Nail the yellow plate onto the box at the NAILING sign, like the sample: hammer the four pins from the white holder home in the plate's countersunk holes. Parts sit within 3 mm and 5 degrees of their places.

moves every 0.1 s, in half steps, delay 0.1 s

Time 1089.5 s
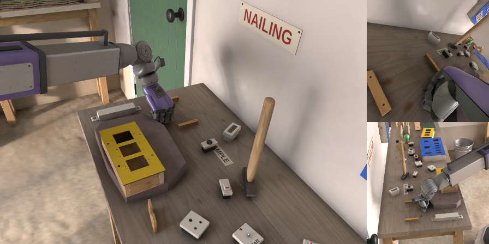C538 R487653443490599508572513432000t517542604i520554603m507537586r492531578l483532570e453594436

hold
R496502495503502499500
Rt501499499i501498499m500499500
Rt501502497i501496497m500498497r500499496l500500498
Rt501504496i501494496m500498496l501499496
Ri501494496m500498496r500499496
Rt501505497i501495497m500498496r500499496l501499496
Rt501505498m500498496r500499496l500499496
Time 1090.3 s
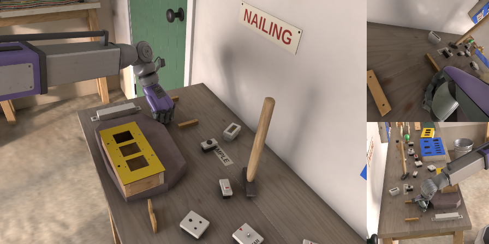C538 R487653443489599508572514432000t518542603i520552601m507535583r492530575l484531566e453594436

Rt500503499i500498499m500499496r500499496
Rm500499496r500499496l499500498
Rm500500497r500499496
Ri501497498m500500497
R499496497t501504498i501496498m500501499r500500498l499500502
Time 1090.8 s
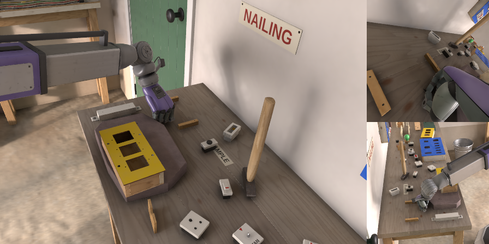C538 R487653443489599509572514432000t517541603i520552602m507533577r492529571l484531561e453594436

R498496496i501496497m500501501r500501499l499500503
R495496497502502497500t501505497i501495497
Rt501506497m500500502
Rt501507496i500494496
Rt501507496
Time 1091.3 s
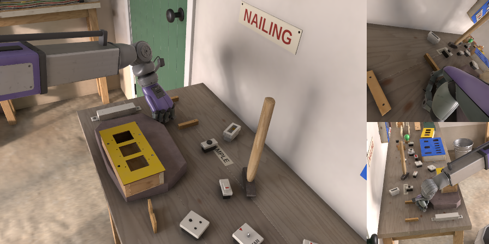C538 R487653443490599509572514432000t518542603i523551602m507534577r492530571l484531562e452594436

Rt502508496i499494496m500500499
Rt502508495i500493495r499500497l499500501
Rt502509495i501492495m500500498
Rt502510494i502492494l499500500
Ri502491494r500500497
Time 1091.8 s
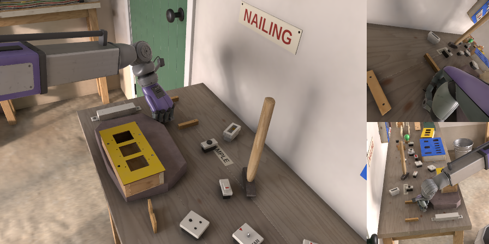C538 R486653443490599509572514432000t517542603i520551602m507534577r492530570l484531561e452594436

R498498496t502511493i502491493m500499498r500500496
R498494496t502512493i502490493
R498490496503502499500t502512492i502490492l500500499
R498488496t502513492m500500498r500500496
R498488496t503513491i503489491
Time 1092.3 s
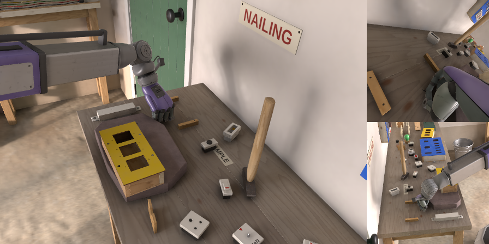C538 R486652443490599510572514432000t517542603i520551602m507533575r492529569l484531560e452593435

R498490496t503514491m500500498
Rt503514490i503488490r500500497
Rm500500498r500500497l501500500
Rt503513491i503489491m500500497r500500496l500500498
Rt502508495i502493494m500499496l500500496
Rt501502498i501498497r500499496
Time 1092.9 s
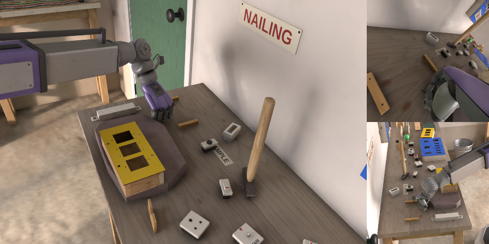C538 R486651442490599510571514431000t516543603i520551602m507533571r492529565l483531557e452592435

Rt501498500i501501499l500500499
Ri501501499m500500502r499500500l501500504
Ri500501500m500501506r499501503l501500506
Rm500501507r499501505l501500507
Rt501507496i501495496m500501506r500501504l500500506
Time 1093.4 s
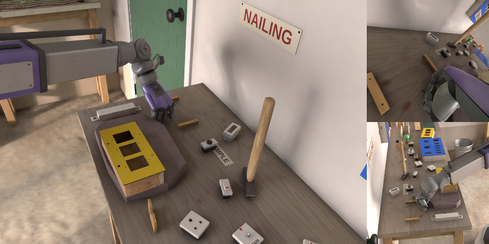C538 R486651442490599510571514431000t517540603i521553601m507532572r492529566l483531558e452592435

R499496497t501506497i501495497m500501504r500500503l500500505
R499492497t500500499i499500500m499502506r500501503l500501505
R499490497500500500500t500493502i497508503m499503508r499502505
R499488497497500501500t500491504i497511504m499503508r499502505
R499490497t500494502m500502506r500501503l500500505
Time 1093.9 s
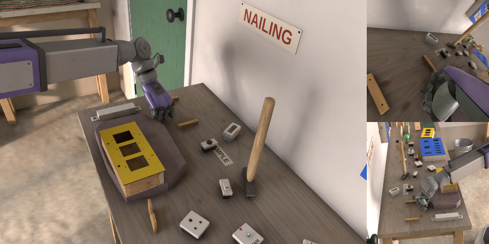C538 R486650442490599510571514431000t517539603i521556602m506535582r491531573l483531564e452591435

Ri499504502r500500502l500500505
Ri498501500r500500502
hold
Ri499499500r500500501l500501502
Rt501501500
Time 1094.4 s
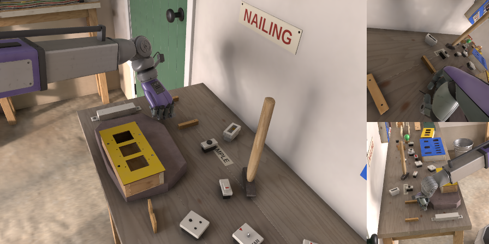C538 R486649442490599509571513431000t517534604i519561604m506536587r491532578l482532570e452591436

Rt500501500
Rl500501501
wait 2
R501500498499494502500
R501502498495486504500
R501508498492478504500
R499510497489474505500
R499508497489476505500
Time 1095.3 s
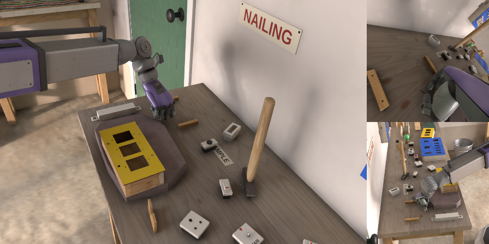C538 R486650442487599505576513437000t517535604i519561604m506536587r491532578l482532570e452591436

R501504498492482504500
R501502498496490502500
hold
hold
hold
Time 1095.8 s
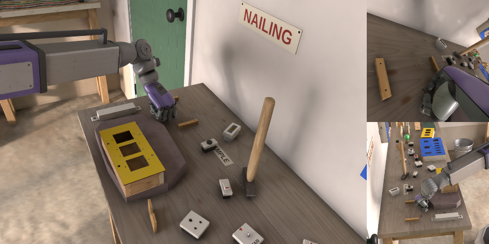C538 R486652442484599497584512447000t517535604i519561604m506536587r491532578l482532570e453593436

hold
hold
R498498499
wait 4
R501498496
hold
hold
hold
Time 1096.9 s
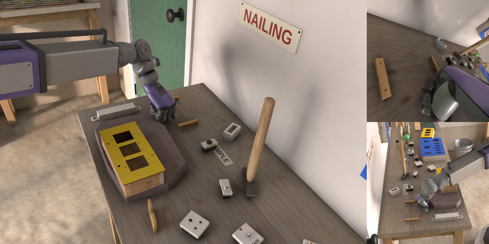C538 R486652442484599498584512447000t517535604i519561604m506536587r491532578l482532570e452593436

R498500499
R499504497
R499506497
R501506498
hold
hold
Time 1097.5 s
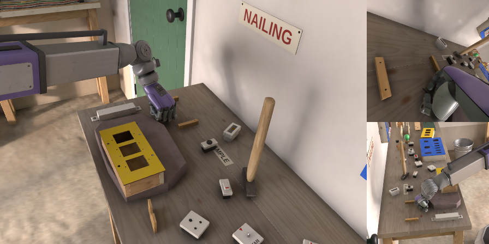C538 R486652442485599498584512447000t517535604i519560603m506536587r491532578l482532570e452594436

hold
Ri499501502
hold
Ri499501503
Ri499502503
hold
hold
R498502499
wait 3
Rt501501499i500501500
Rt501503498i501498498m500499499r500499498l501500500
Rt501507497i501495497m500498496r500499496l501499497
Rt501509495i502492495l502499496
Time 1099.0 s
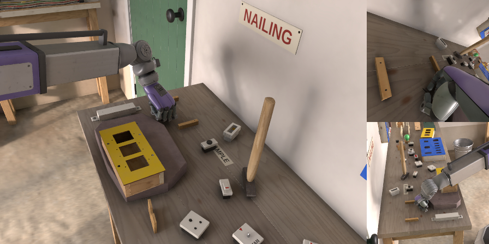C538 R486653442485599498584512447000t518537603i519559603m506536586r491531578l482532570e452594436

Rt501508496i501493496m500498496r500499496l502499496
R499500497t500505498i500496498m500498496r500499496l502500496
Rt499495504i499505504m500502504r500501503l499501504
R499502497t499495503r500501503l499502504
R499502497
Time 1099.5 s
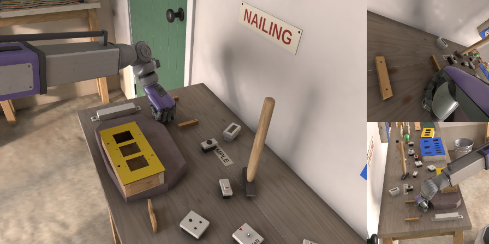C538 R486653442484599498584512447000t518542602i520555602m506535583r492531576l483531567e452594436

Rt500496502i499504502r500500501l500501502
R499504497t500497503
Rt500497503i499504503
Rl500500501
Rt500497504i499504504l500500501
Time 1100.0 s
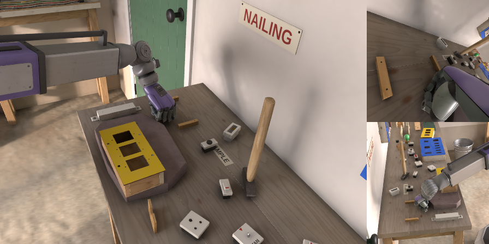C538 R486653442485599498584512447000t518539602i519557602m506536587r492531578l482533569e452594436

hold
Rt500496504i498505504
hold
hold
hold
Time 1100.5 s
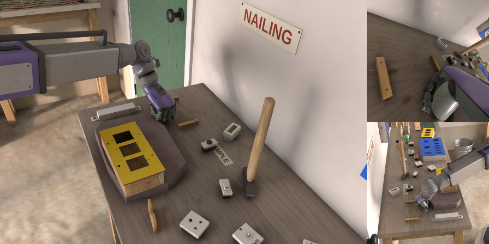C538 R486653442485599498584512447000t518539603i519557603m506536587r492531578l482532570e452594436

Ri498506504
hold
hold
Rt499496504
Ri498507504
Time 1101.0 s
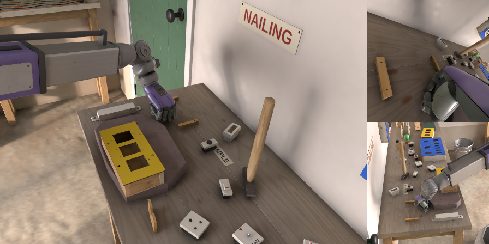C538 R486653442485599498584512447000t518538604i519557603m506536587r492531578l482532570e452594436

R501506496t500502501i500499500
R501504496t500504500i501497499
hold
R499502497i500497499
Rt500501501
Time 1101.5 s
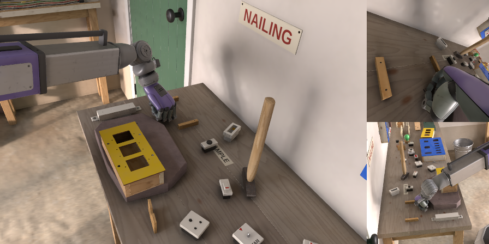C538 R486653442485599498584512447000t517542603i520555603m506536587r492531578l482532570e453594436

hold
R499502497t500501501
hold
Rt500501501
Rt500497500
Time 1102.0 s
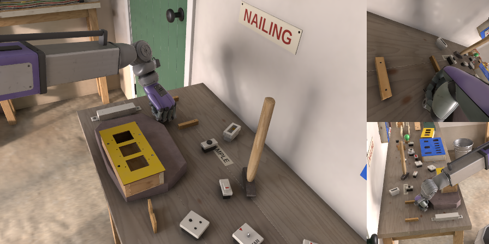C538 R486653442484599498584512447000t517543603i519555603m506536587r492531578l482532570e453594436

Rt501500499i501496498m500499498r500499497l501500499
Rt501503498i501494496m500498496r500499496l501499496
Rm500498496r500499496l502499496
Rt501502500i501497498m500498496r500499496l502499496
Rt500500501i500499500m500498496r500499496l501499496
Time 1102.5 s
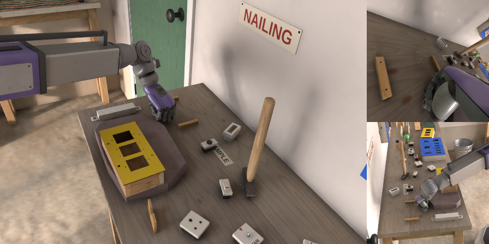C538 R486653442484599498584512447000t517542602i520553602m507534583r492530575l483531566e452594436

Ri500500499m500499496r500499496
Rt500499501i500500499m500499497r500499496l500500498
Rm500500498r500500497
R499498497t501503499i501496498l500501501
Rt502509495i502491494m500500499r500501498l500500501
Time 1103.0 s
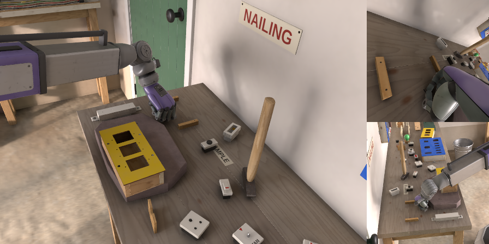C538 R486653442484599498584512447000t517542602i520554602m507533578r492529570l483531562e453594436

Rt503514491i503487490m500500497r500500497l501500499
Rt502510494i502491493m500499496r500499496l501500496
Rt501504498i501496497m500499496r500499496
R499496497t500499501i500501500m500499496r500500496l501500496
Rt500497501i500502500m500500496r500500496l500500498
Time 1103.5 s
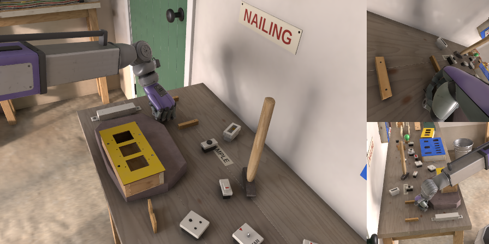C538 R486653442484599498584512447000t517543602i520552601m507532574r492529567l483531558e452594436

Ri500502500m500501500r499501498l500500502
Rm500501503r499501501l500500504
Rt501506497i501495497m500501505r499501503l501500506
Rt502513492i502489492m500500503l501500503
Rt503515490i503487491m500500499r500500498l501500500
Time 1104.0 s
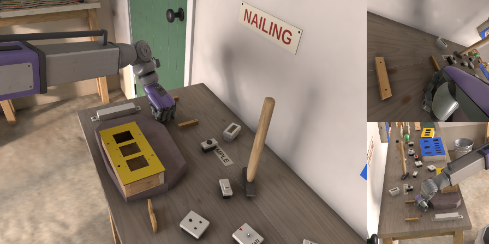C538 R486653442484599498584512447000t517542602i521553600m507533575r492530568l483531560e452594436

R499496497t502509494i502493495m500499496r500500496l501500496
R499492497t501503498i501497498m500499496
R499490497502500501500t500498501i500502500m500499496r500500496l501500496
R501488498t500497502i500503501m500500497r500499497l500500499
R501490498m500501501r500500499l501500503
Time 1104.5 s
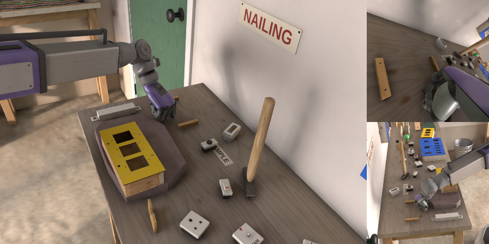C538 R486652442484599498584512447000t517541602i521553600m507532571r492529565l483531556e452593436

Rt501501499i501499499m500501505r500500503l501500506
Rt502509494i502492495m500501506
Rt503515489i503487490m500500502r499500500l500501503
Rt502512492i503490493m500500496r500500496l500501498
Rt501506496i502495497m500499496l501500496
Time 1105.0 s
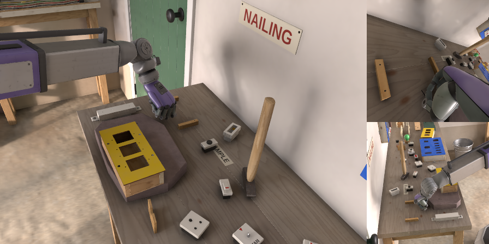C538 R486651442484599498584513447000t518542601i520552599m507533575r492529568l483531560e453592436

Rt500501500i501500500m500499496r500500496l501500496
Rt499497502i500503502m500499497r500499497l500500497
Rm500500499r499500499l500500502
Rt500498501i500502501m500501504r499500502l501500505
Rt501506497i501495497m500501506r499501504l501500507
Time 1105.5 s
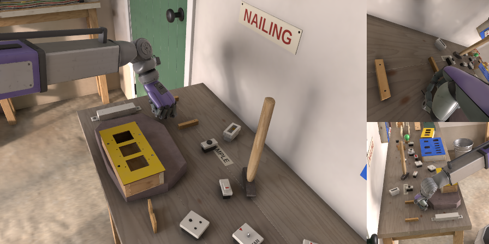C538 R486651442484599498584513447000t517540603i520554601m507532570r492529564l483531556e453592436

R499496497500498500500t502509494i502492495l501500502
R499492497t501505496i500495497m500501505r500500503l500500502
R498488499500496500500t500497501i499505502m499502508r500500505l501499505
R496490499506486499500t500491504i499510504r500500506l500501509
R493496500509474497500t500491503i499510504m500501504r500501504l500501506
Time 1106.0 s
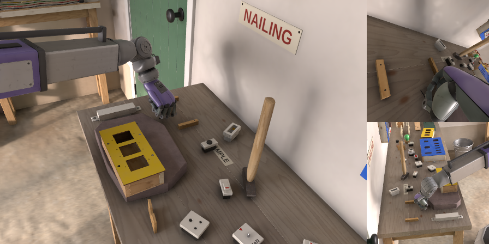C538 R486649442484599498585513449000t517541602i520554600m506534580r492529571l483530563e452591436

R491500499513466494500t500494501m500501503r500501503l500501504
R493502500512466493500t500499500i499503501m500501503r500501503l500501502
R496506499509476494500m500502504l500501502
R498510499507488497500m500501503l500501502
R499508497503496499500t500501500l500501502
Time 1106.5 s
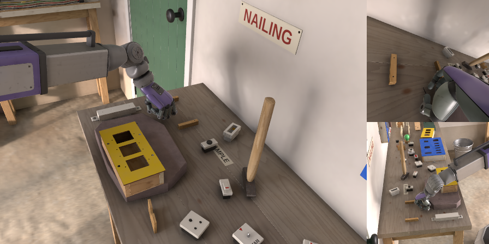C538 R485650443488599503595512471000t517534604i519563604m506536586r492531577l482531568e447592428

R499502497i500499500l500501502
hold
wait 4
R499500497
R499502497
R499504497
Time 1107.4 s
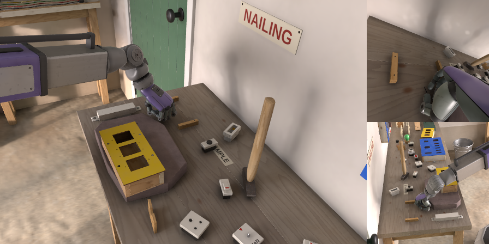C538 R485652443488599503595512472000t517535604i519562604m506536587r492531578l482532570e447593427

R499504497
R499504497t500501500
R499504497
hold
Ri500500501
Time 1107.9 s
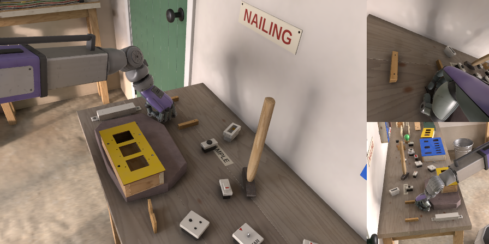C538 R485653443488599503595512472000t517535604i519561603m506536587r492531578l482532570e447594427

hold
Ri500500502
hold
hold
Ri499500502
hold
hold
R498502499i499501503
hold
hold
R498502499i499502502
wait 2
Rt500501499i500501499
Rt501503498i501498498m500500498r500500498l500500499
Rt501506497i501496497m500498496r500499496l501499496
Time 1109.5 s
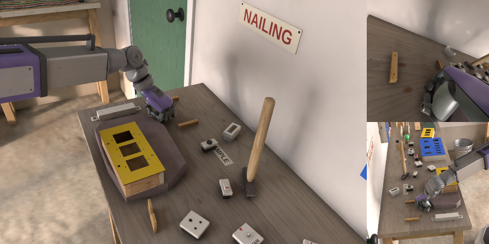C538 R485652443488599503595512472000t517536604i519560604m506536587r492531578l482532570e447594427

Rt501508496i501494496m500498496
Rt501507497i501495497m500498496r500499496l502499496
Rt500504498m500498496r500499496l502500496
R499500497t499495503i499505503m500501503r500501503l500501502
R499502497m500503505r500501503l499502504
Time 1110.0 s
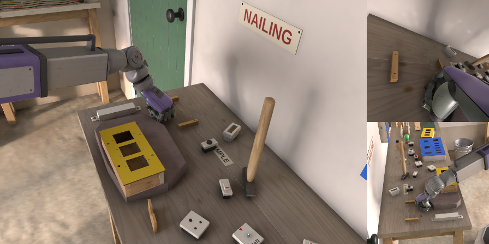C538 R485653443488599503595512472000t518543601i520555601m507533581r492530573l483531564e447594427

hold
Rt500496503r499501502l499500502
Rl500500503
Rt500497503i499502502
Rt500497503
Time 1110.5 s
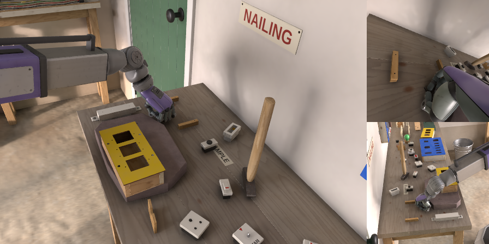C538 R485653443488599503595512472000t518539602i519558602m507537586r491532578l482532569e447594427

Rt500499503
Rt500503502i500499501
Ri500499500
hold
R500502500i500498500
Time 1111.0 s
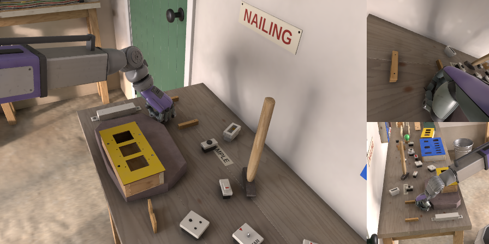C538 R485653442488599503595512472000t517543602i519557603m507537586r491532578l482532570e447594427

hold
Rt501495502
Ri500500499
Rt500498501i500499499m500499499r500499498l501500500
Rt501502499i501497498m500498496r500499496l501499497
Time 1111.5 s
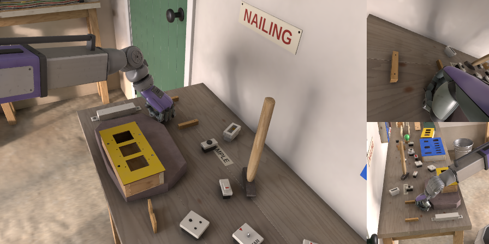C538 R485653443488599503595512472000t518541602i519556603m507537586r491532578l482532570e447594427

Rt501504498i501496497l501499496
R499502497m500498496r500499496l502499496
Rm500498496r500499496l502500496
Rt500498502i500501501m500498496r500499496l501500496
Ri500502501m500499496r500499496l501499496
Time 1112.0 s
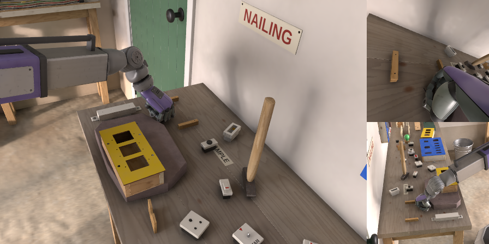C538 R485653443488599503595512472000t518543600i520554601m507534581r491530574l484531564e447594427

R498502499m500499497r500499496l500500498
Rt500501501i500498499m500500498r500500496l500500501
Rt501503500i501496498m500500497r500499496l500500499
Rm500500496r500499496l500500498
Rm500499496r500499496l501500497
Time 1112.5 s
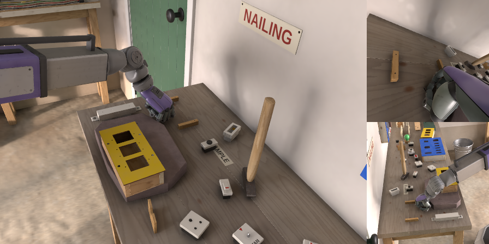C538 R485653443488599503595512472000t518544600i520555602m507533576r491529569l483531560e447594427

R501502498i500497498m500499496r500500496
Rm500500497r500500496l501500499
Rm500500497l500500499
Rr500500497
Rt500501500i500498498m500500499
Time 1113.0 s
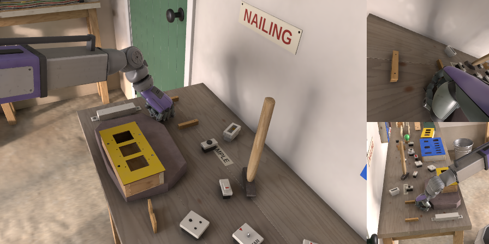C538 R485653443488599503595512472000t518544600i520555601m507532571r492528565l483531557e447594427

R501498498t501505498i501494496m500500501r500501498l501500502
Rt501506497i501493495m500500499l501500500
R499498497t501501500i501498498m500499498r500500496l501500498
Rt500496502i500503501m500499497r500499497
Rm500501501r500500499l500500502
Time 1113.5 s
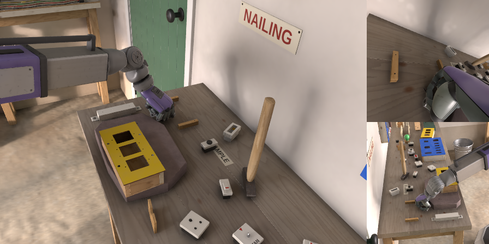C538 R485653443488599503595512472000t518544601i520555601m507532569r492529563l483531555e447594427

Rt500496502m500501505r500501502l500500505
Rt501504498i501495497m500502508r499501505l500500507
Rt501511494i502488493m500501505r499501503l501500505
Rt502514492i503486491m500500501r500500499l501500501
Rt502510494i502491494m500499496r500500496l501500497
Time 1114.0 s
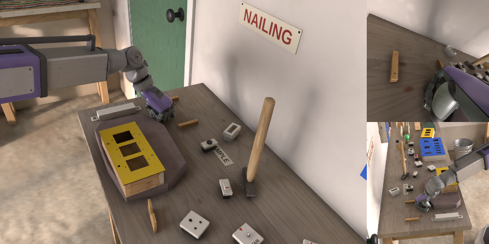C538 R485653443488599503595512472000t517544600i520554600m507533575r492529568l483531560e447594427

Rt501505497i501496497l501500496
Rt501500500i501501500m500499496r500500496l501500496
R499494497501502498500t500496502i500504502m500499496r500499497l500500497
R499490497t500496502m500501500r500500499l501500502
R499488497m500501504r499501502l501501505
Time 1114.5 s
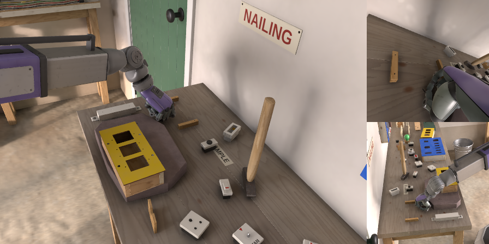C538 R485653443489599504595512472000t517542602i520556601m507532569r492529563l483530555e447594427

R501490498t501505497i501495497m500501507r499501504l501501507
Rt500498502i499503502m499504516r499502514l499502514
R499496497t500501502i499500501
Ri499499501
Rt500502501i500498500r500501502
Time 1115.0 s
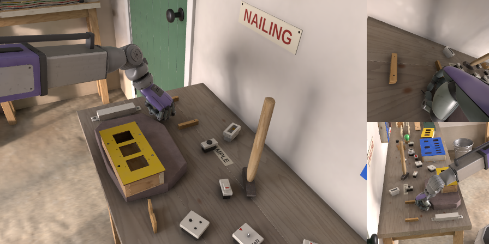C538 R485651443489599504595512472000t518541604i520557603m506536585r491531577l482532569e446592427

Rt500502500i500498500
Rt501504497i501497498m500499499r500500498l501500499
Rt502510491i502491493m500498496r500499496l501499496
Rt502515487i503487489l502499496
Rt501510493i501492494m501498496r500499496l502499496
Rt501504497i501497498m501498496r500499496l502500496
Rt500498501i500502501m500498496r500499496l501499496
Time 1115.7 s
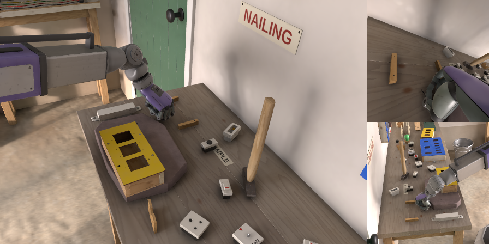C538 R485651443489599504595512472000t518544601i520553600m506534583r492531575l483531566e446592427

R497498501500502500500t500497501i499503501m500499498l501500498
R496498502500506500500t500495501i499505502m500501502r500500501l500500502
R492498504501508498500t500493502i499507502m500503506r500501503l499501506
R492498504499510497500t500493502i499506502m500503507l499501505
R493498503t500495501r500501503
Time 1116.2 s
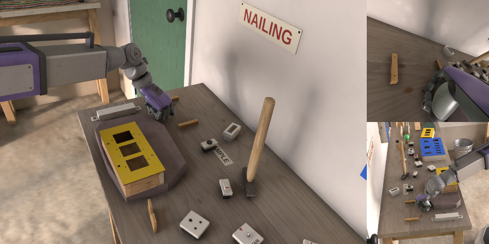C538 R484651443489599504594511468000t518539603i520558602m507534582r492530574l483531565e446592428

R497498501500504500500t500498500i499501501r500501503l499501502
Rl500501502
Ri500499501l500501503
Rt500501500i500499500
hold
hold
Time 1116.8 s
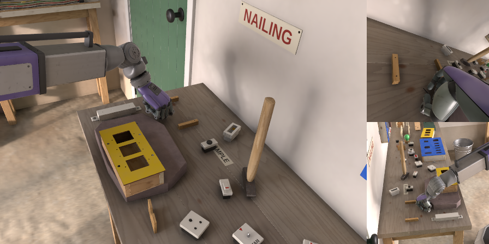C538 R483651444490599504593511465000t518535604i519561604m507536587r492532579l482532570e445593430

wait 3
R499500497
R499504497
R499506497
R499504497
R499504497
R499504497
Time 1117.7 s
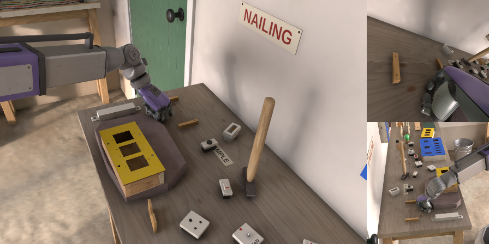C538 R483652444490599504593511465000t518535604i519561604m507536587r492532579l482532570e445594430

hold
hold
hold
Ri499500502
R498502499
hold
R498502499i499501502
hold
hold
hold
R498502499i499502503
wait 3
Rt500502500i500499501
R498502499t500502499i500499499r500500499
Rt501505497i501496497m500500497r500499497l500499499
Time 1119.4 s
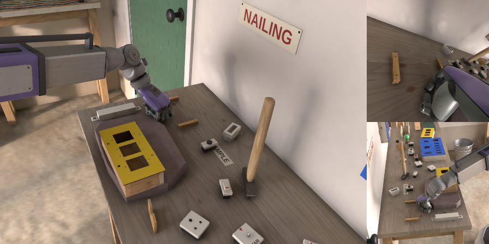C538 R483652444490599504593510465000t518536604i519560604m507536587r492532579l482532570e445594429

Rt500507496i501494496m500498496r500499496l501499496
Rt501506497m500498496r500499496
R501500498t500504499m500498496r500499496l502499496
R499502497t499497502i499504503m499501503r499501502l499501502
R499504497t499496503m500501503l499501504
